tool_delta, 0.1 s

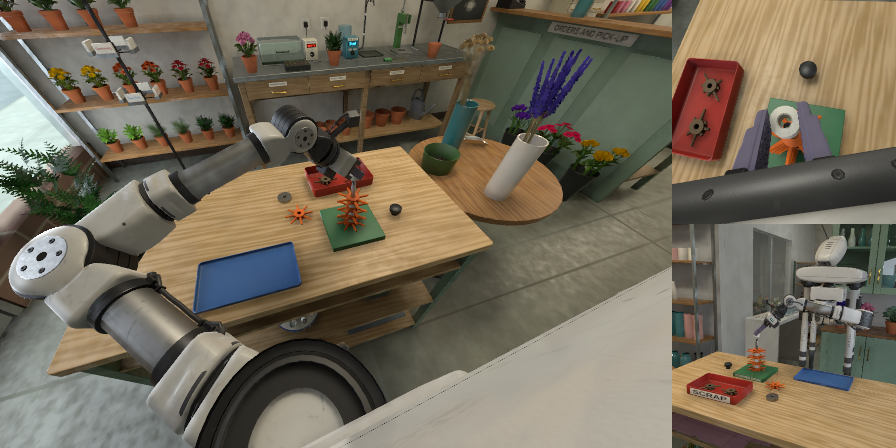R 48 345 489, 54 71 45, 64 0 -77, 27. Base. Camera 563, 0 75 66, 100 0 0

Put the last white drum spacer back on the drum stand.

R496500504500500500473
